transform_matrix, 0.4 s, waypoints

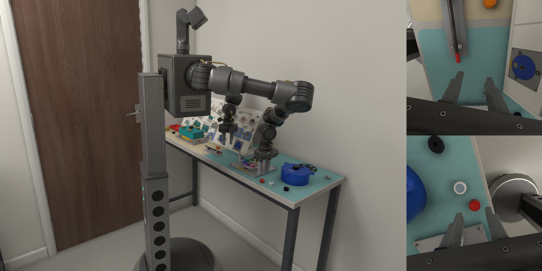R 394 -247 62, -1 0 -100, -98 -22 1, 39. L 373 141 86, 0 -1 -100, 100 4 0, 39. Base. Camera -311 -1300 639, 32 90 -30, 94 -34 1
right matrix: 0.216 -0.976 -0.007 0.394 -0.976 -0.216 0.002 -0.247 -0.004 0.006 -1.000 0.062; gripper: 0.039
left matrix: -0.039 0.999 -0.003 0.373 0.999 0.039 -0.009 0.141 -0.009 -0.004 -1.000 0.086; gripper: 0.039
base: 0.000 0.000 0.000

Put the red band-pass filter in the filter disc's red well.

right matrix: 0.216 -0.976 -0.006 0.394 -0.976 -0.216 0.002 -0.247 -0.003 0.006 -1.000 0.062
left matrix: -0.039 0.999 -0.002 0.366 0.999 0.039 0.000 0.272 0.000 -0.002 -1.000 0.072
